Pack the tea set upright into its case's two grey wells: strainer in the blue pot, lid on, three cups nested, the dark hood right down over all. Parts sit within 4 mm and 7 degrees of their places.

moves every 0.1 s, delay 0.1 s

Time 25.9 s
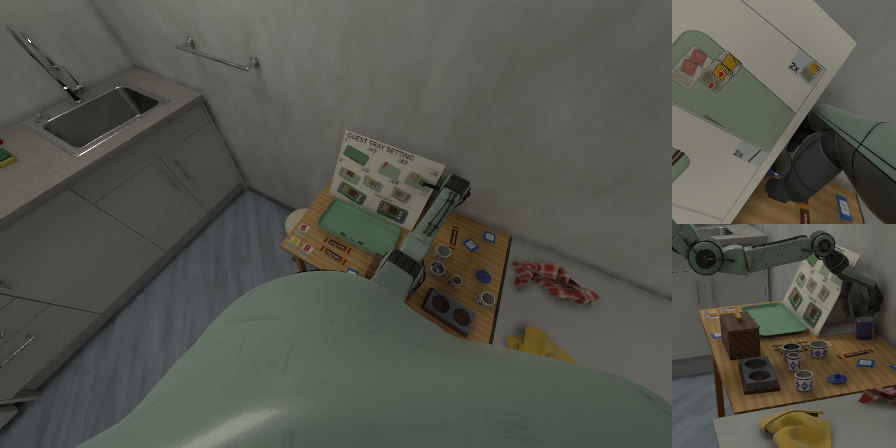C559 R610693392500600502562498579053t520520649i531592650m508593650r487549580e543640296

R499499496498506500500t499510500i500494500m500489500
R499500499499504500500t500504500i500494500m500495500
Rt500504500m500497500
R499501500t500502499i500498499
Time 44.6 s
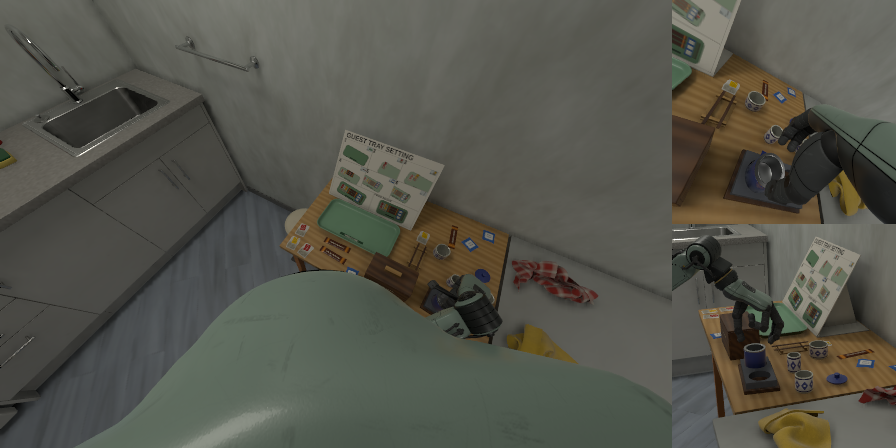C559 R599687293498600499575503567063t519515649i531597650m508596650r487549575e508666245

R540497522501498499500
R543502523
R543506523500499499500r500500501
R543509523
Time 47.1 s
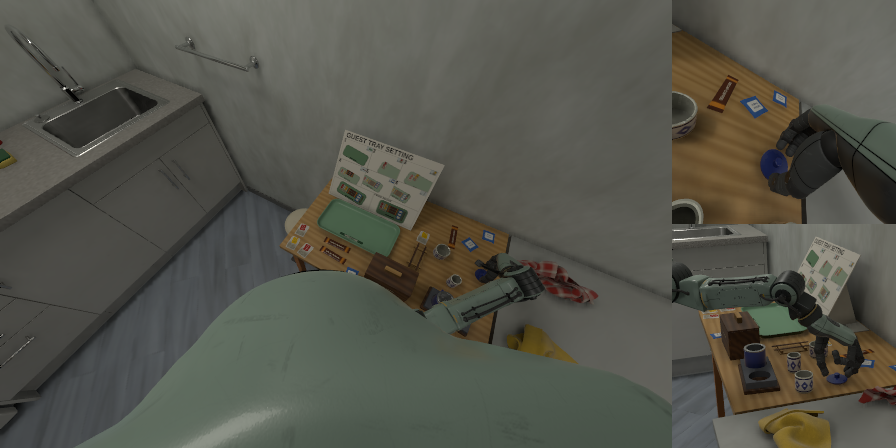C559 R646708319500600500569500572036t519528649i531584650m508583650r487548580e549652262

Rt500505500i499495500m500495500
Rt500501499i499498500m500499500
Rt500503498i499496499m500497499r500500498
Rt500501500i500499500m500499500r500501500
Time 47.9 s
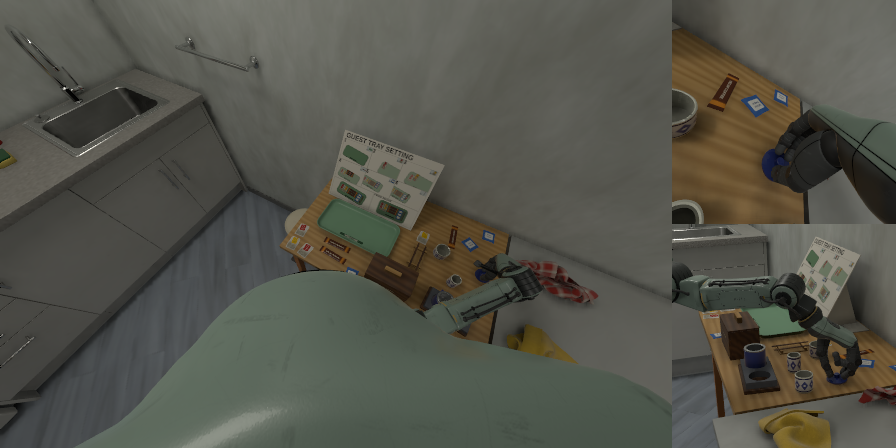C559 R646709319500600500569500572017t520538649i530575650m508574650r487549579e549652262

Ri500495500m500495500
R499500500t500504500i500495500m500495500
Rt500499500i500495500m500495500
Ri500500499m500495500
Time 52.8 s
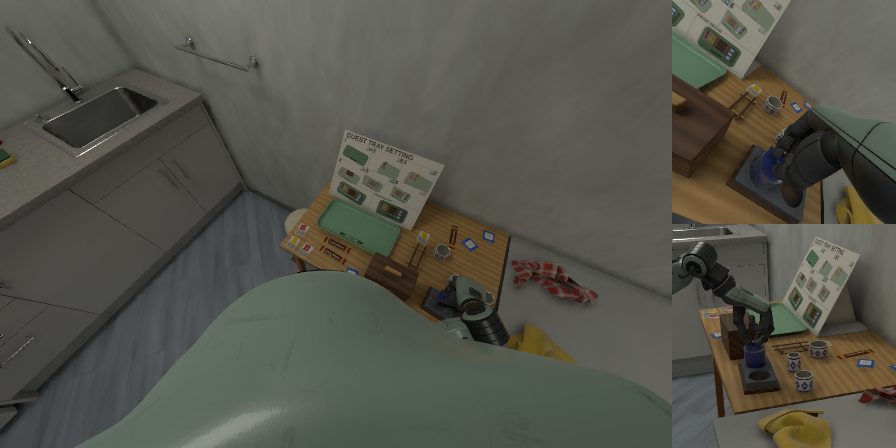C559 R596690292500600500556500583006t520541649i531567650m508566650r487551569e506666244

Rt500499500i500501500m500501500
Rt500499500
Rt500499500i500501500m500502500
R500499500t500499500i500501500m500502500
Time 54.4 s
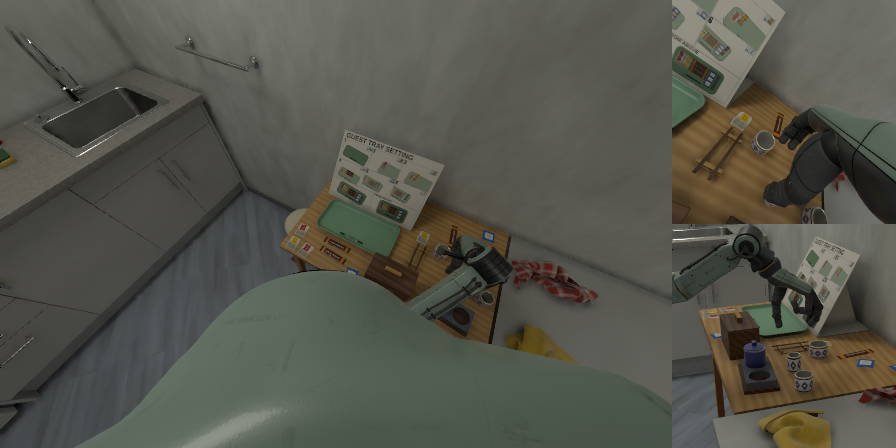C559 R605684326499600499556501583071t519511649i531601650m508600650r487548579e525662257

R512523539
R509526531
R505522519
R502515508
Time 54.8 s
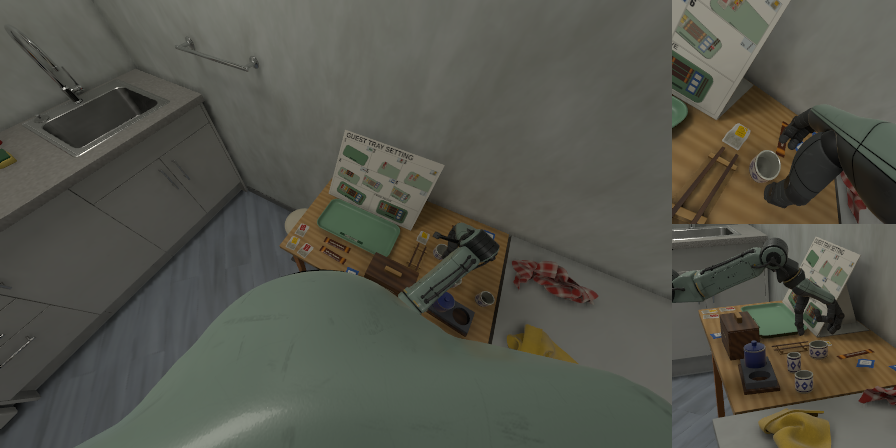C559 R610694342499600499555501583071t519511649i531601650m508601650r487548579e531659264

R501510502
R500506500
R500503500
hold
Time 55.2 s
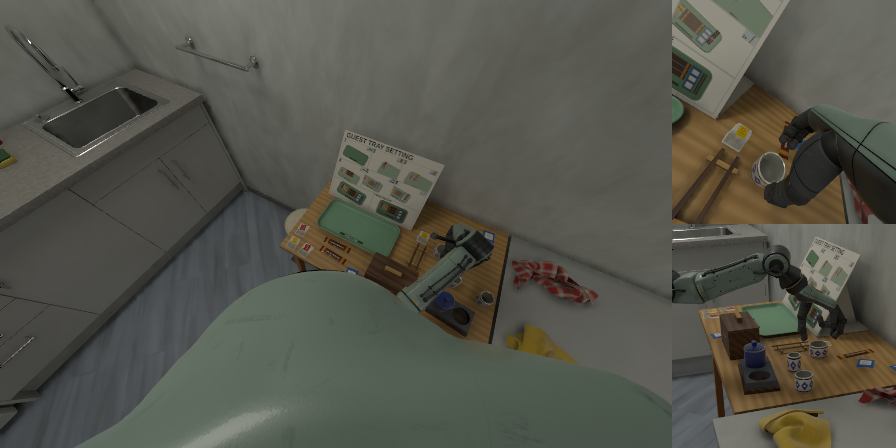C559 R610698343500600500556500583071t519511649i531601650m508601650r487548579e531659265

R500501500
hold
R500500500
hold
hold
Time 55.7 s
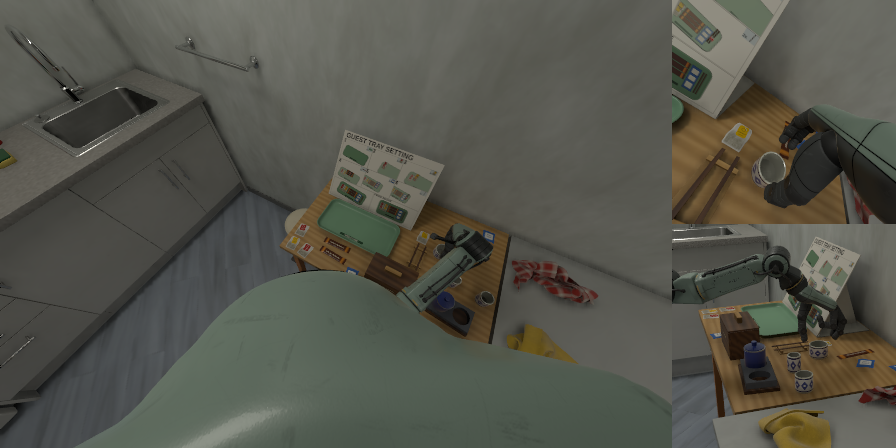C559 R610698343500600500556500583071t519511649i531601650m508601650r487548579e531659265

hold
R499505499t500503500i500497500m500497500
R499510499t500504500i500495500m500495500
R499513499m500495500
R500514500t500504500i500495500m500495500
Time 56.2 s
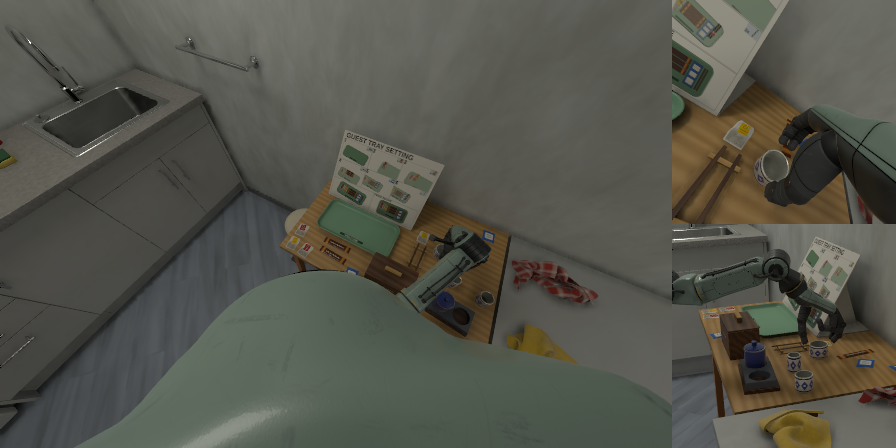C559 R610701343500600500556500583065t519513649i531598650m508597650r487548579e530659264

R500513500i500495500m500495500
R500509500t500504500i500495500m500495500
R499504500t500504500i500495500m500495500
R499502500t500504500i500495500m500495500
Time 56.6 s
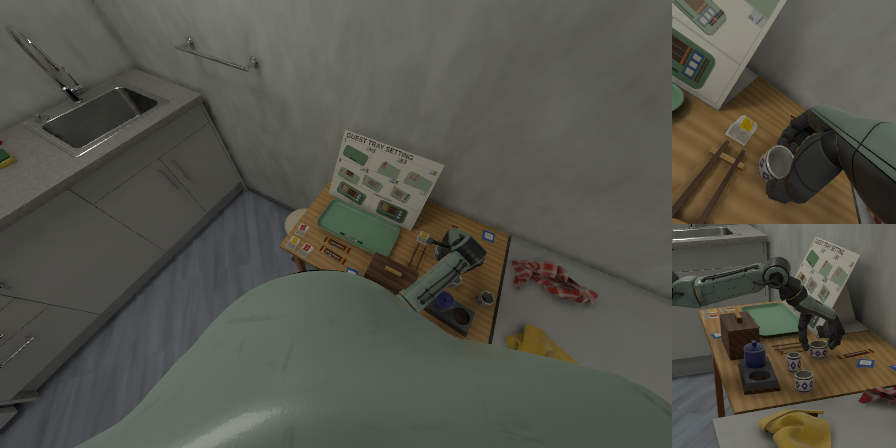C559 R610706343500600500556500583055t519517649i531592650m508591650r487548579e529660264

Rt500504500i500494500m500495500
Rt500501500i500499500m500499500
Rt501505499i500498499m500499499r500500499
Rt501506499m500499499r500500496
Rt501507499i500497499m500497499
Rr500500496
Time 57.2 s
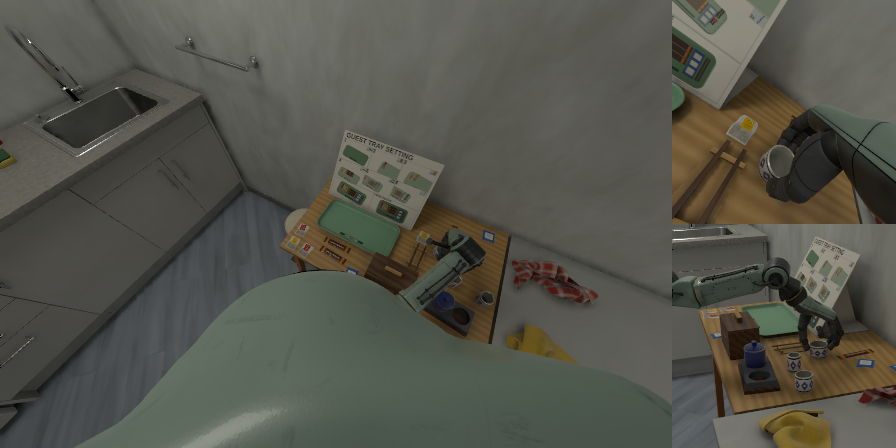C559 R610706343500600500556500583051t519519649i531589650m508589650r487548578e529660264

Ri499496500r500500497
Rr500501497
hold
hold
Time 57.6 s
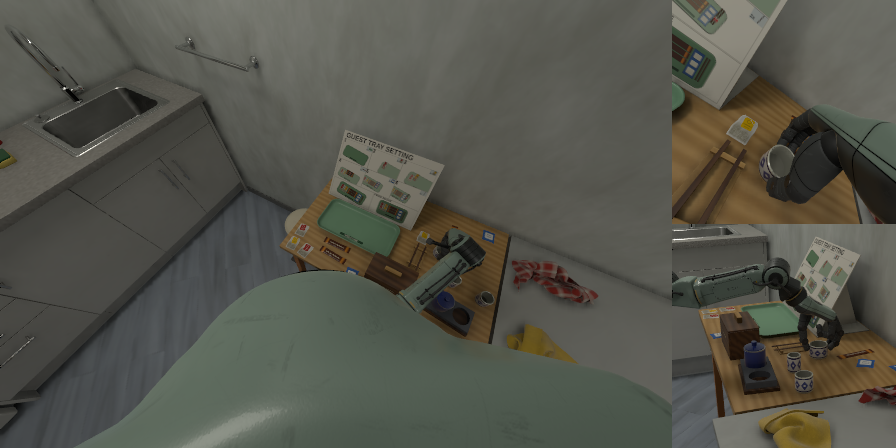C559 R610706343500600500556500583050t520519649i531589650m508589650r487549573e529660264

R501493498r500501499
R501486495
R502478487
R504473478
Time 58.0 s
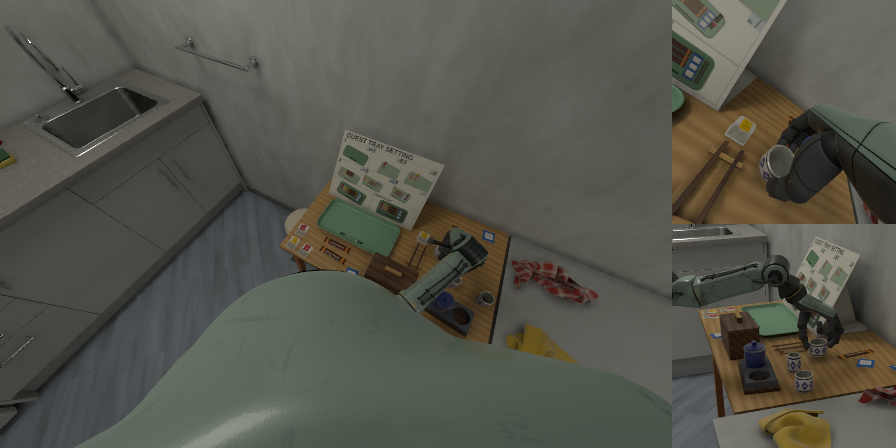C559 R610703342500600500556500583050t520519649i531589650m508589650r487550572e529660263

R506471467
R507473457
R506478451
R506484448
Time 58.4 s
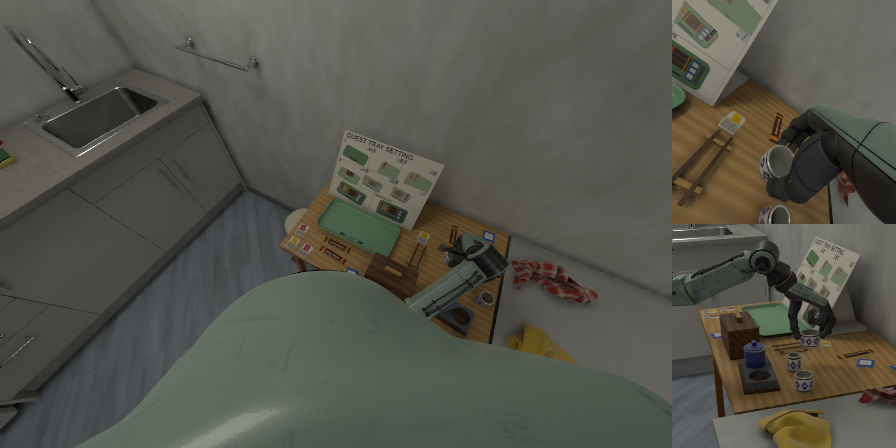C559 R613692328500600500556499583050t520519649i531589650m508589650r487550572e529661259

R504491446
R503497445
R501502445
R498506446
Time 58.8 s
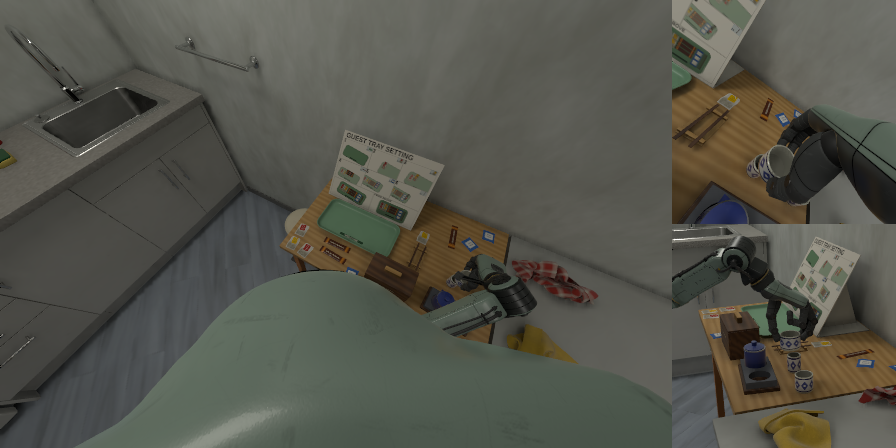C559 R615687305501600501556499583050t520519649i531589650m508589650r487550572e527662251

R494513452t499506500
R491518461
R492518477
R495515489
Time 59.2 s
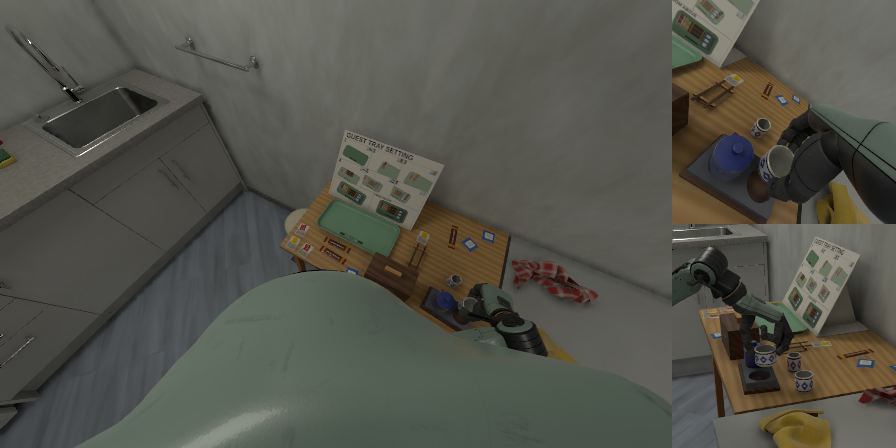C559 R613692285500600501556499583050t519519649i531588650m508589650r487550572e520664245

R498510496
R500505498
R500502499
R499501499
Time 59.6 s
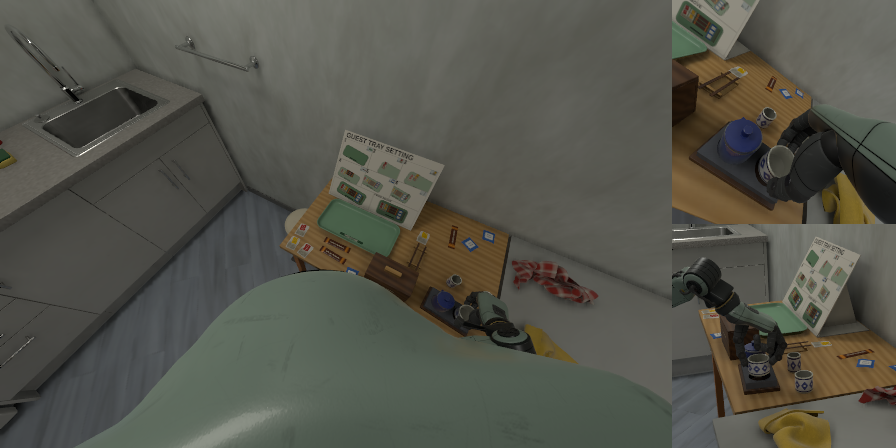C559 R612696281500600500556500583050t518519649i531588650m508589650r487550572e517665244

hold
R500500500
hold
hold
R501500501500500501500t501506499
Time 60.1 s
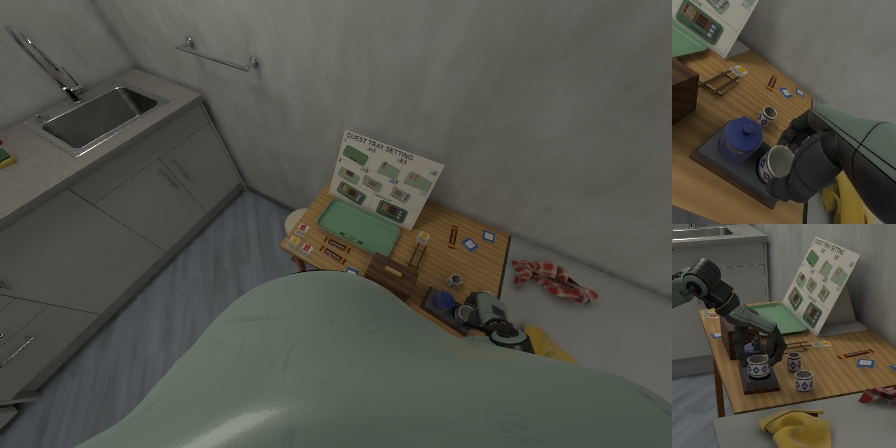C559 R611697281500600500556500583050t518519649i531588650m508589650r487550572e517665244

R501502501500500502500
R501503501500500502500
R500504501
R500505500
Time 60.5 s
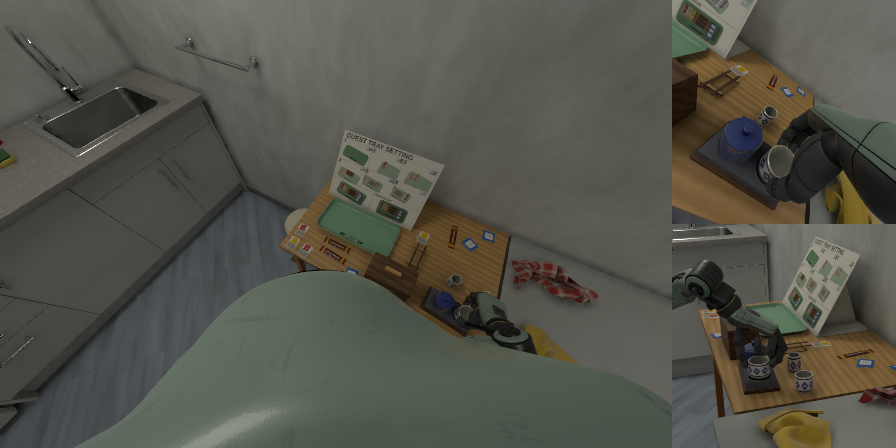C559 R612698282498600500556501583050t519519649i531588650m508589650r487550572e518665244

R500506500
R500507500
R499508500
R500508500
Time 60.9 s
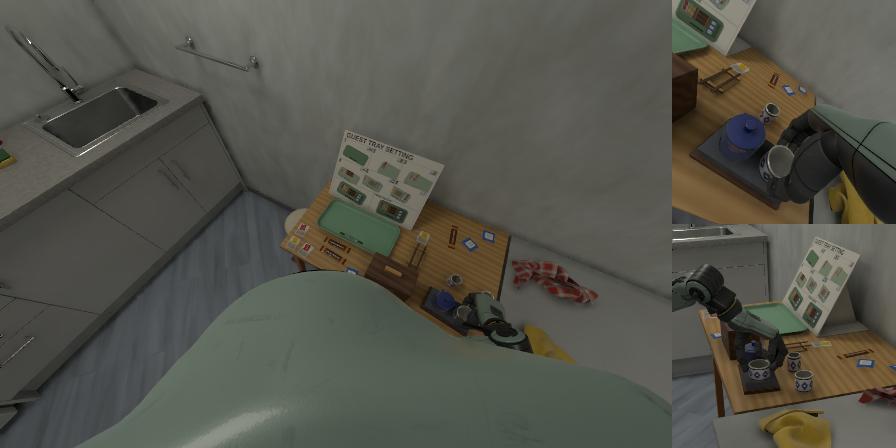C559 R612701282497600500556502583050t519519649i531588650m508589650r487550572e518665244

R500506500
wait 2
R500500500
hold
Rt501505500i500498500m500498500
R500500500t500502500i500499500m500499500
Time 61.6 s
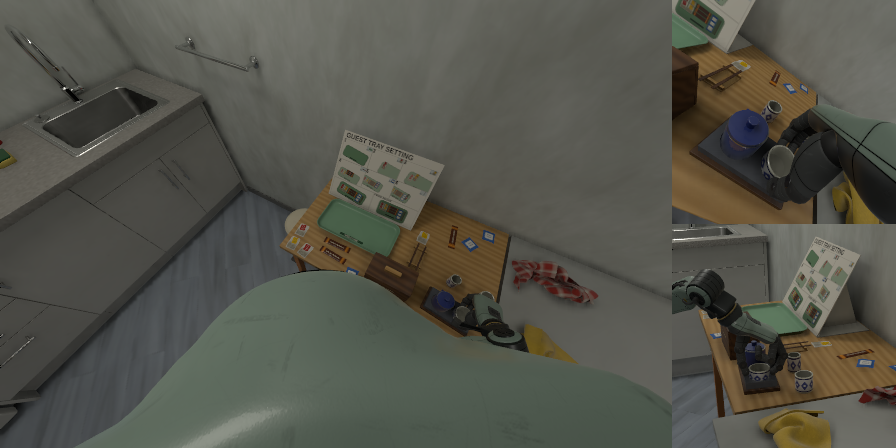C559 R612703282498600500556501583050t519519649i531588650m508589650r487550572e517665244

R500501500t500499500i500501500m500501500
hold
R500500500t500499500i500501500m500501500
R500495500t500499500i500501500m500501500
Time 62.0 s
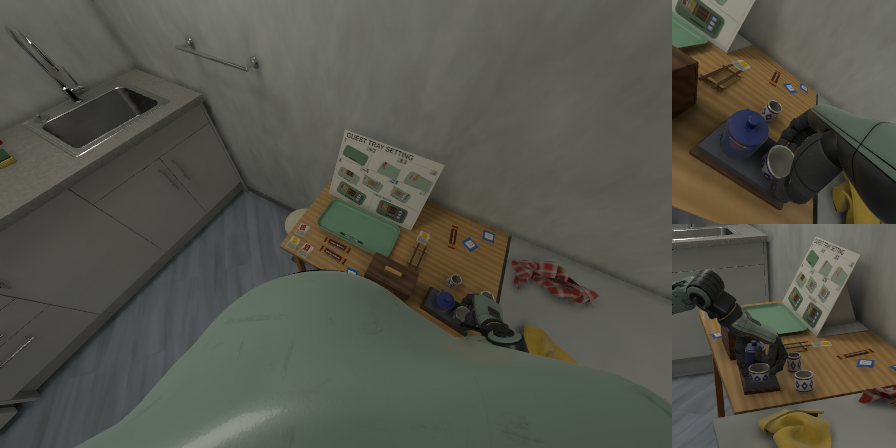C559 R612703282498600500556501583053t519517649i531590650m508590650r487550572e517665244

R500489500t500497500i500503500m500503500
R501482501t500495500i500508500m500507500r500499502
R505476502t500497500i500507500r500499505
R515474508t501500500r500499506
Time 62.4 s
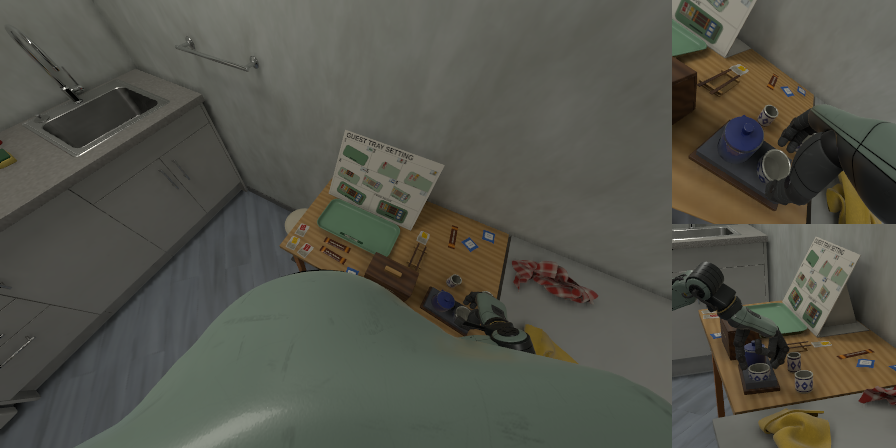C559 R612698282498600500556501583062t519514649i531595650m508595650r487550573e518665244

R526477515500500500500r500499505
R536485521500500499500
R542493524r500500502
R540505523500500499500r500500501
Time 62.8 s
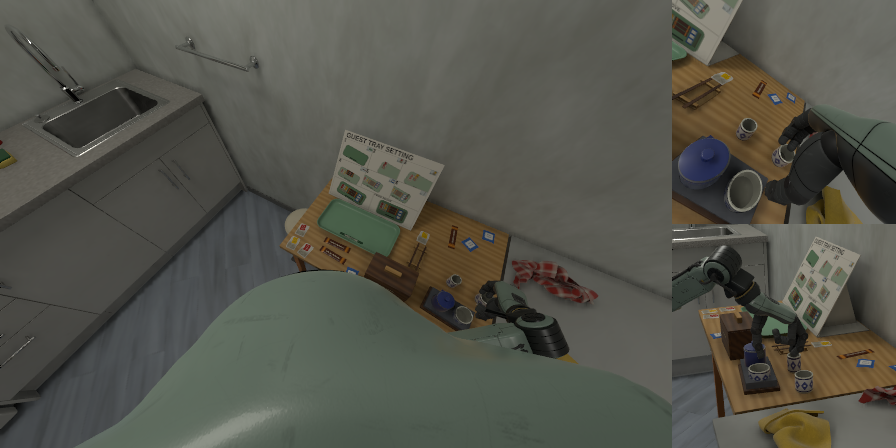C559 R625689289498600500556501583063t519515649i531597650m508597650r487548579e531661247

R534514519
R521516512
R510514505501500498500
R503510501
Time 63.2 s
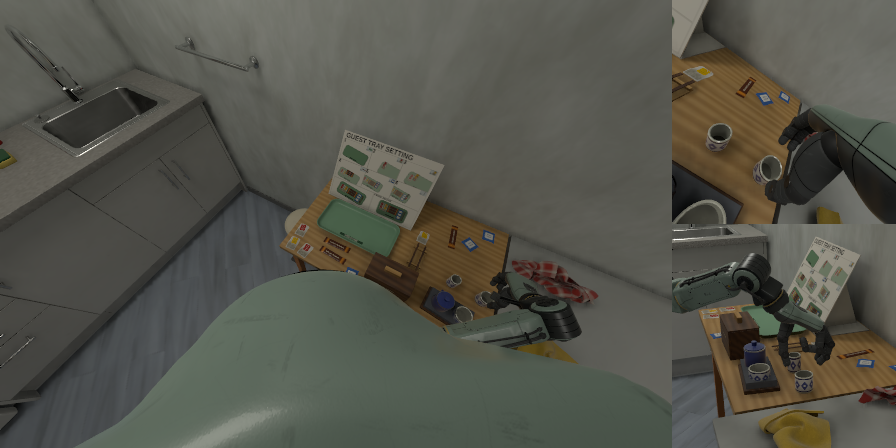C559 R637694296498600499555501583063t520515649i531598650m508597650r487548580e543656251

R501506500
hold
R500502500
hold
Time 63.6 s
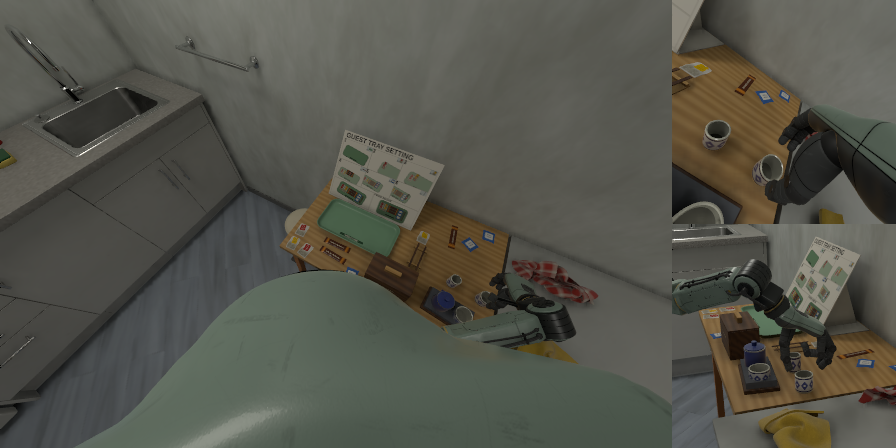C559 R638697297500600500556500583063t520515649i531597650m508597650r487548580e543656251

hold
hold
R499503500t500504500i500496500m500496500
R498508499t500505500i500495500m500495500
R498511499t500505500i500495500m500495500
